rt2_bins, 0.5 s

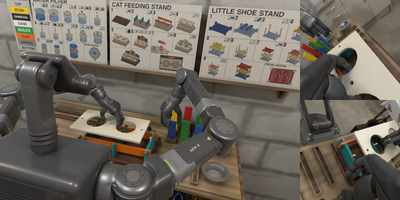R 531 -248 960, 14 -25 -96, -48 83 -29, 28, tips 15 25 125, 24 68 125, 6 68 126, -10 40 66, -21 39 59. L 487 37 929, -1 0 -100, 0 100 0, 51, tips 15 -13 124, 23 -78 126, 6 -78 125, -10 -42 56, -22 -41 51. Base. Camera -284 -342 1510, 86 22 -47, 26 -96 3

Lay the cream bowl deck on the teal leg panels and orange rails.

0 128 128 128 128 128 128 180 128 128 128 128 128 128 128 128 128 128 128 128 128 128 128 125 98 118 128 129 129 160 128 128 128 128 128 128 128 128 128 128 128 128 128 128 128 128 128 128
